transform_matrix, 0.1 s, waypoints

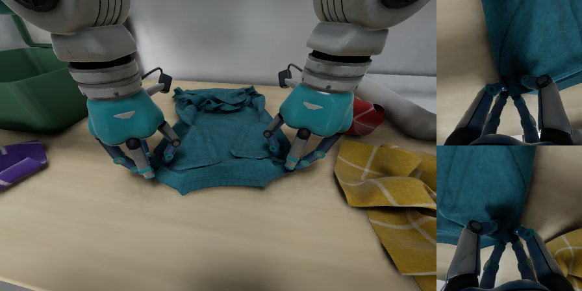R 350 -128 816, 1 0 -100, -58 -82 -1, 21, tips 0 -26 123, 11 0 126, 0 8 127, -9 0 125. L 337 115 815, 1 -1 -100, 42 -91 1, 20, tips 0 26 123, 7 0 124, 0 -7 125, -10 0 124. Base. Head 0 40. Camera 161 0 1006, 77 0 -64, 0 -100 0
right matrix: 0.818 -0.576 0.006 0.350 -0.576 -0.818 0.004 -0.128 0.003 -0.007 -1.000 0.816; gripper: 0.021; thumb: 0.000 -0.026 0.123; index: 0.011 0.000 0.126; middle: 0.000 0.008 0.127; ring: -0.009 0.000 0.125
left matrix: 0.905 0.425 0.010 0.337 0.425 -0.905 -0.006 0.115 0.007 0.010 -1.000 0.815; gripper: 0.020; thumb: 0.000 0.026 0.123; index: 0.007 0.000 0.124; middle: 0.000 -0.007 0.125; ring: -0.010 0.000 0.124
base: 0.000 0.000 0.000
head: -0.001 0.697

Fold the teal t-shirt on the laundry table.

right matrix: 0.818 -0.575 0.000 0.350 -0.575 -0.818 -0.001 -0.128 0.001 0.001 -1.000 0.811; gripper: 0.000; thumb: 0.000 -0.014 0.119; index: -0.011 0.000 0.114; middle: 0.000 -0.015 0.115; ring: 0.011 0.000 0.114
left matrix: 0.910 0.414 0.004 0.336 0.414 -0.910 0.006 0.116 0.006 -0.003 -1.000 0.809; gripper: 0.014; thumb: 0.000 0.025 0.122; index: -0.003 0.000 0.124; middle: 0.000 0.000 0.123; ring: -0.007 0.000 0.123
base: 0.000 0.000 0.001
head: 0.001 0.696
